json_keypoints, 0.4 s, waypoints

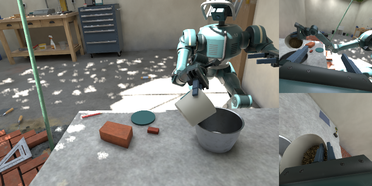R 737 -273 280, 92 -21 -33, 18 -51 84, 11. L 471 41 323, -8 -99 -7, -99 9 -11, 110. Camera 1405 -407 640, -88 -11 -46, -9 99 -8
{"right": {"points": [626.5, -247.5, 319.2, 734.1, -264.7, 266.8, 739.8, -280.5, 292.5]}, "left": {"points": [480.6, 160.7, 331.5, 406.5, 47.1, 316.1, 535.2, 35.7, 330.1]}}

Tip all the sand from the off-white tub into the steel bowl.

{"right": {"points": [622.1, -238.5, 316.3, 731.8, -262.6, 272.8, 734.9, -271.7, 290.4]}, "left": {"points": [480.1, 160.9, 331.8, 406.1, 47.3, 316.5, 534.8, 35.8, 330.6]}}
